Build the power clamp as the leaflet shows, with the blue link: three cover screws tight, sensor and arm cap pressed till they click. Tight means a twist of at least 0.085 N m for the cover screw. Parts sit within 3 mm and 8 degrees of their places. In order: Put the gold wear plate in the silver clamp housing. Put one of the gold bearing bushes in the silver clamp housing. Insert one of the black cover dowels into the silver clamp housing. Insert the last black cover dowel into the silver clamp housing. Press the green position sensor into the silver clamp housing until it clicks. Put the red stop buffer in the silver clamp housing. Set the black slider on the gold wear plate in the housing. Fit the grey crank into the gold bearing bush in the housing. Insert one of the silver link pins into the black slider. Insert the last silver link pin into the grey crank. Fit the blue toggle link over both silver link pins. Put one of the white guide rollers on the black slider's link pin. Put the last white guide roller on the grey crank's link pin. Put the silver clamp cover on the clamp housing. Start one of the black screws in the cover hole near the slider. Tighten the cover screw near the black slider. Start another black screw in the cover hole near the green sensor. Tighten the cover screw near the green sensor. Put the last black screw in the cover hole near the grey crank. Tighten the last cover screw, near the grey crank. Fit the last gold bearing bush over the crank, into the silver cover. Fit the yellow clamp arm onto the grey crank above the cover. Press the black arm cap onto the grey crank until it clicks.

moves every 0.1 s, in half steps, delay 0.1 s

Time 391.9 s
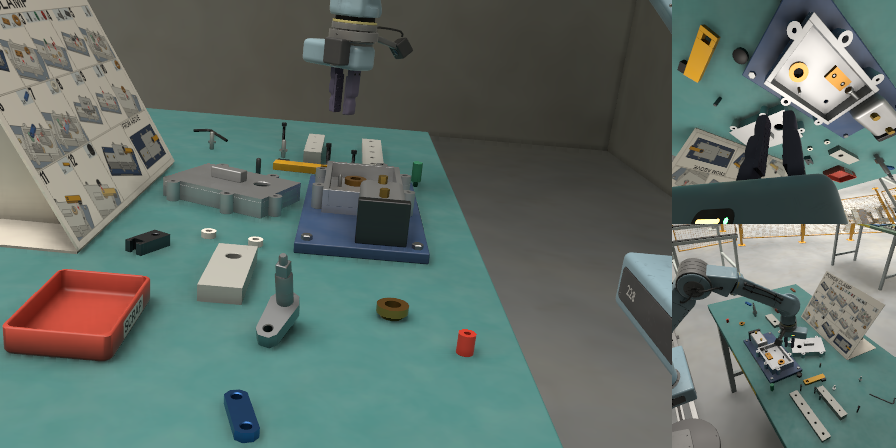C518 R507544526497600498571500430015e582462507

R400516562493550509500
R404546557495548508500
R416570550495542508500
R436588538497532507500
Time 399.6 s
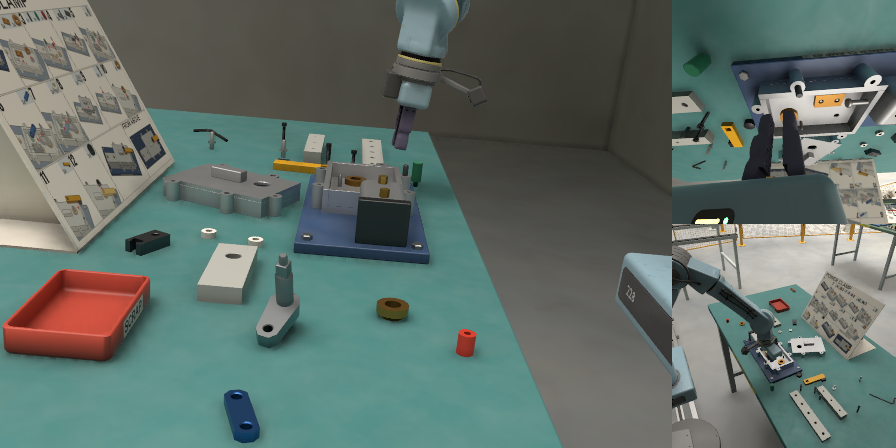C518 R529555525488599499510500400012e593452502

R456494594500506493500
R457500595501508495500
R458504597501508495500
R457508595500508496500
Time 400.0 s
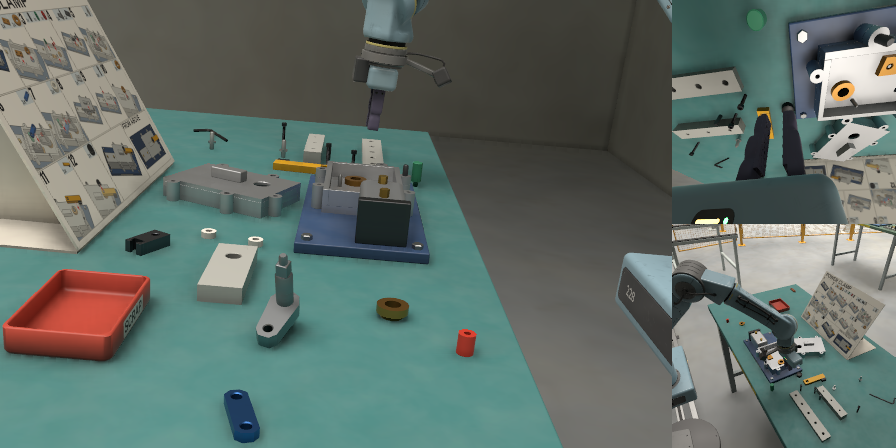C518 R521554543492600500505501400016e586461511

R457514595500508496500
R457518593501508495500
R460524589501508495500
R464532580500506496500
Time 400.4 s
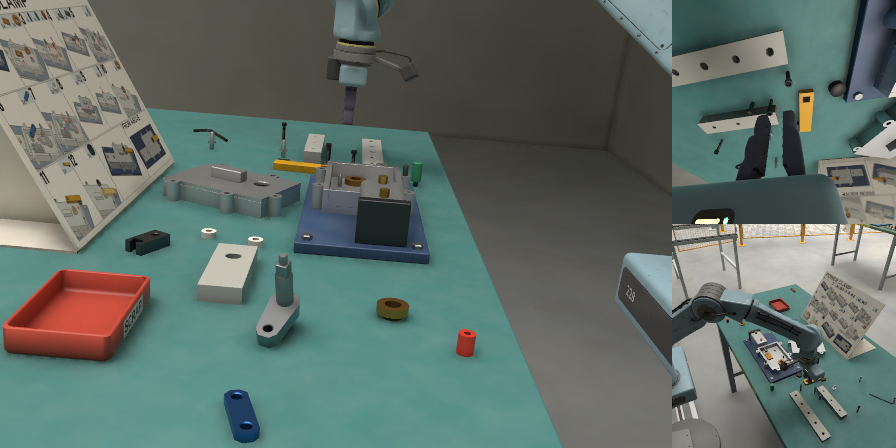C518 R510557566497600500499500400016e576476522

R472536563500504496500
R481536542501504497500
R490528518
R497514507
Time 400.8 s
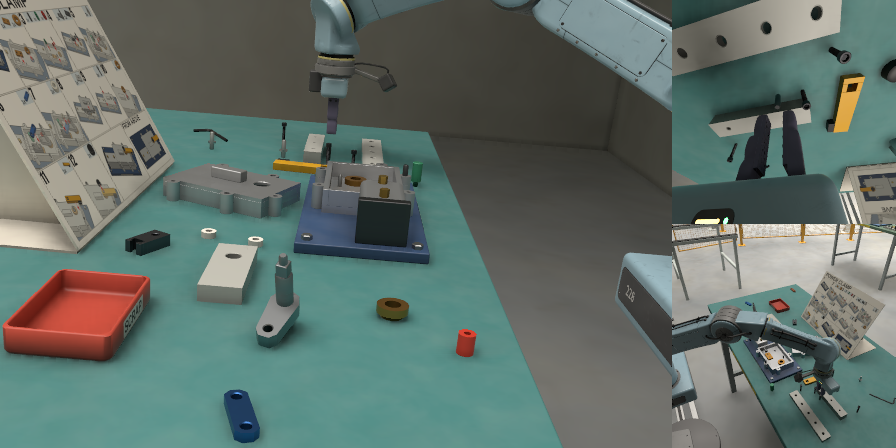C518 R505564578500600500495500400016e568494530

hold
hold
hold
R500508500
R500516500
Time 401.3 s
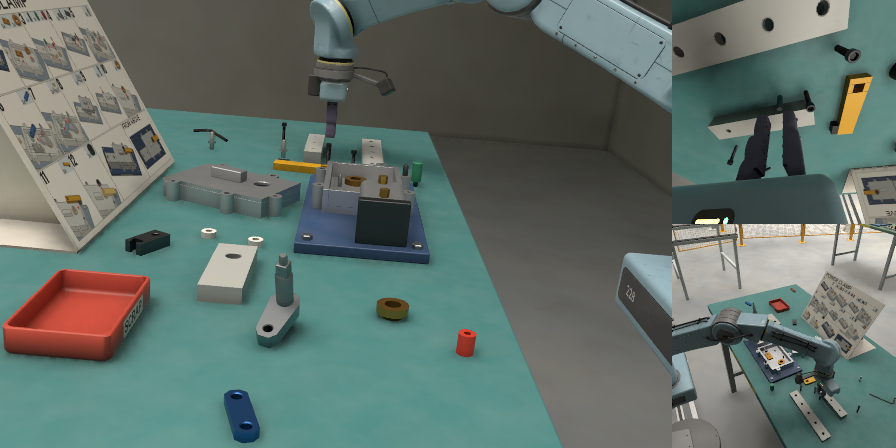C518 R505565578500600500495500400016e567496530

R500522500
R500522500
R500520500
R501514502
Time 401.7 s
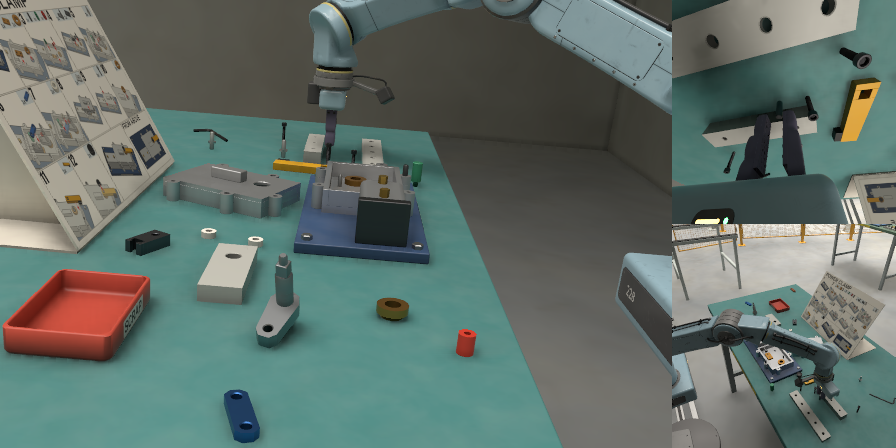C518 R505569578500600500495500400016e567497531

R499508503
hold
R500500500
R502498499500500500484
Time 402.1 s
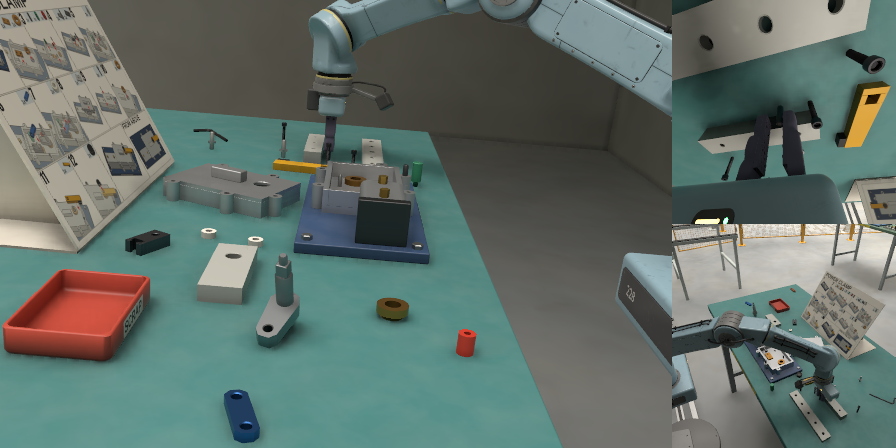C518 R505571579500600500495500400016e567498531

hold
R500500500
hold
hold
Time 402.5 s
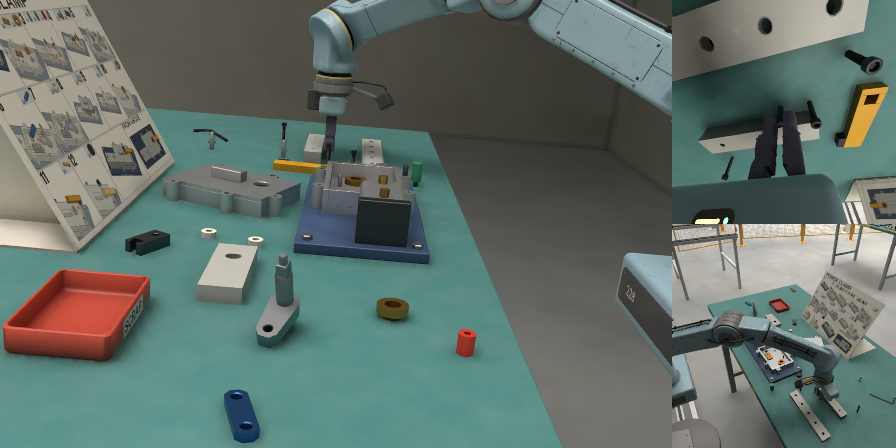C518 R505571579500600500495500400007e567498531

hold
hold
hold
R499474498
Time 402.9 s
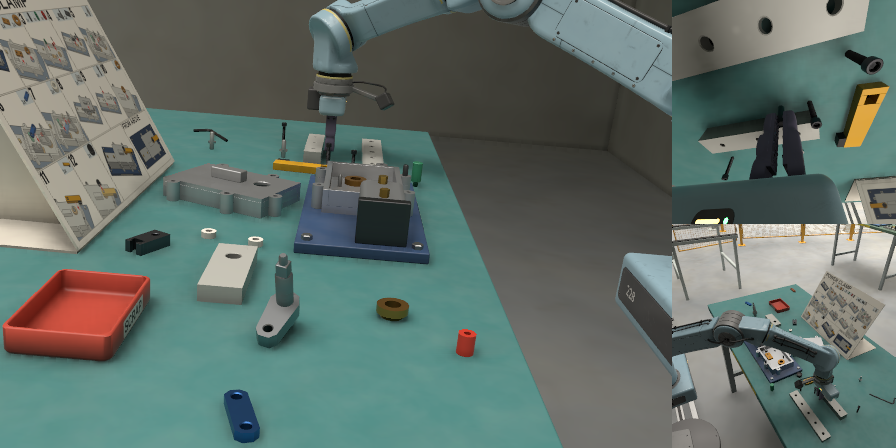C518 R505571579500600500495500400006e567498531

R500446496
R499420482500498500500
R499412463500496500500
R497418437500494500500
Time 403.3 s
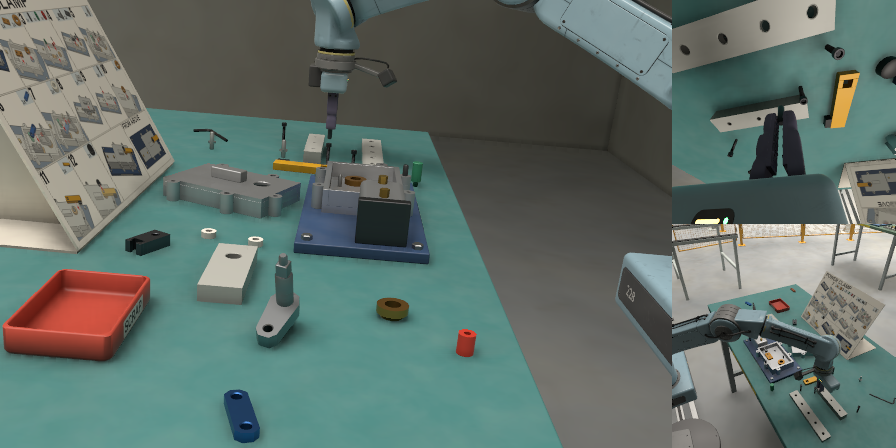C518 R505561577500600500496500400006e568493529

R497434416500494500500
R497460404499492498500
R497476397499492498500
R496492395500492500500
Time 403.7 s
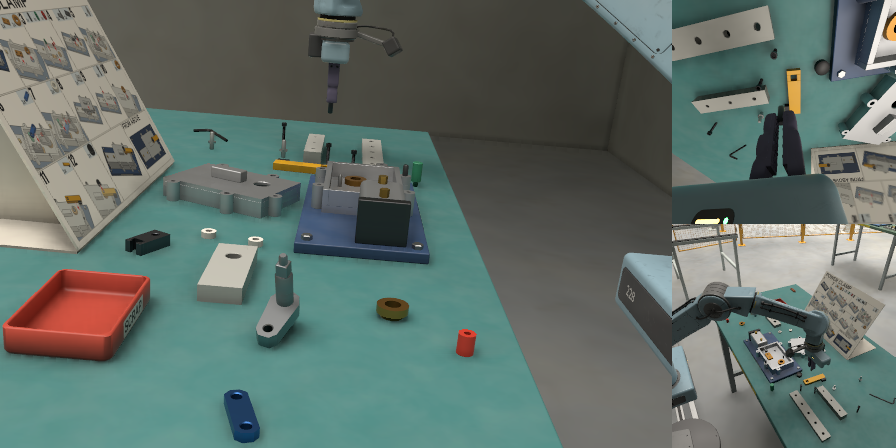C518 R504547558500600500501500400006e571478518

R496502391500490500500
R497512393500490500500
R498522394500492500500e504474460
R498530406500492500500
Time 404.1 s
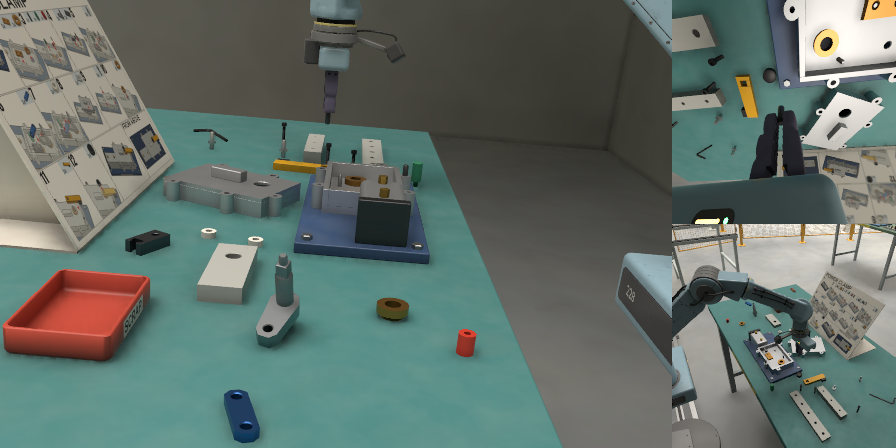C518 R503547537500600500507500400006e573468507

R498536418499494498500
R498536441499496498500
R498532466
R499520487
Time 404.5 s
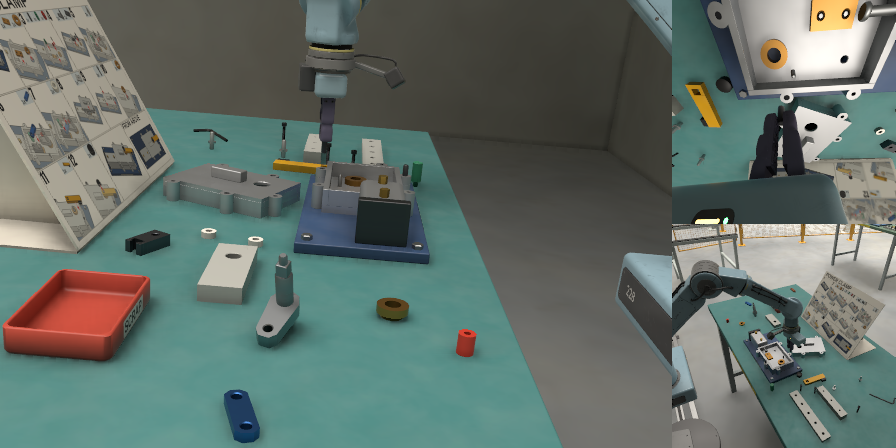C518 R503555519501600500512500401006e572467500

hold
hold
hold
R500502500
R500506500
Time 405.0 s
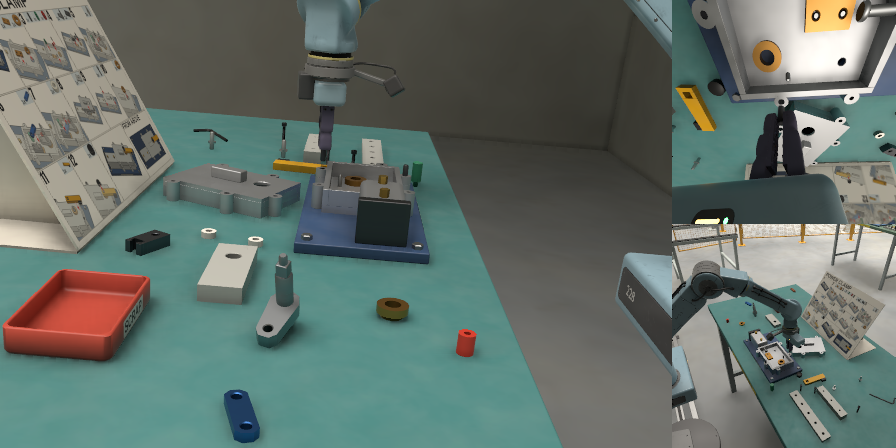C518 R503557518501600500512500401006e571467500

R501510502498500501500
R501510502
R500510500
R499508498
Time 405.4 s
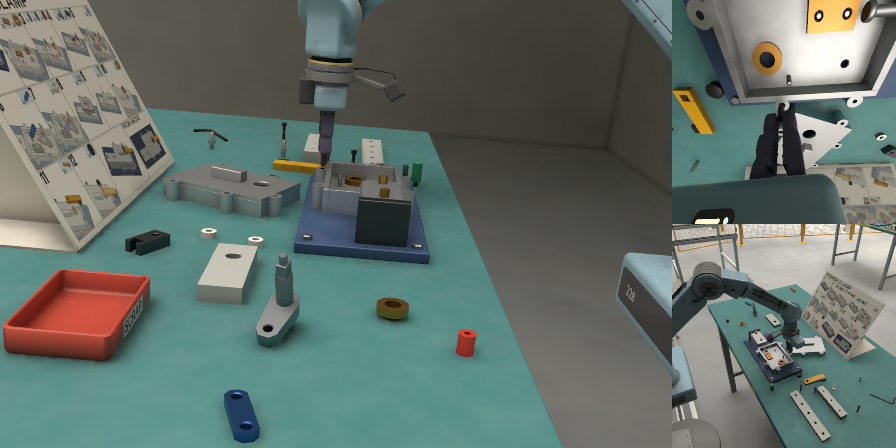C518 R503559518500600500512500401006e571468501

R500508500
R500506500
R500508500
R500510500
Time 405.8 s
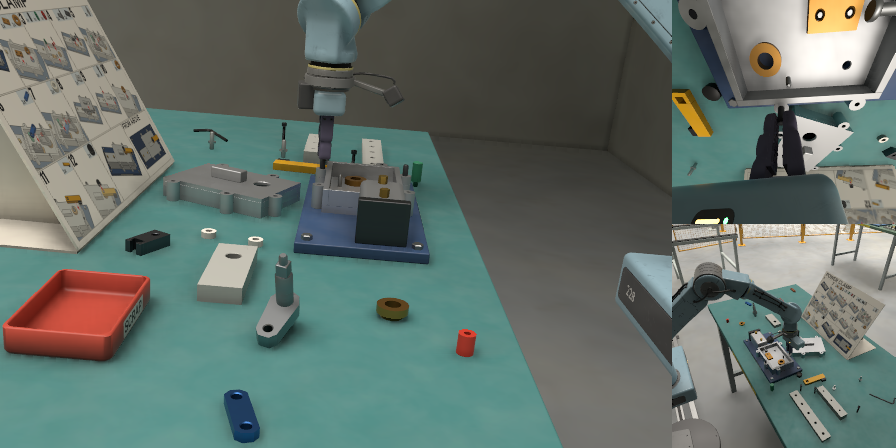C518 R503561518500600500512500401006e570468501

R500510500
R500510500
R500508500
hold
